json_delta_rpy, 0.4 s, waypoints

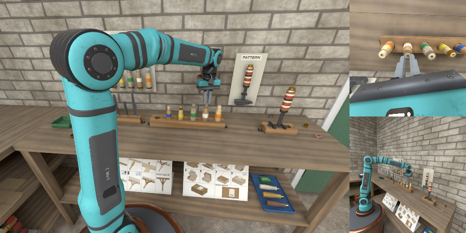R 389 -539 161, 2 0 -100, 16 99 0, 12. Camera -296 -140 507, 83 -26 -49, -31 -95 -1

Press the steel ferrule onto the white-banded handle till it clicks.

{"arm": {"position": {"x": -0.4, "y": 0.4, "z": -7.4}, "rotation": {"roll": 0.1, "pitch": 0.7, "yaw": 0.2}}}
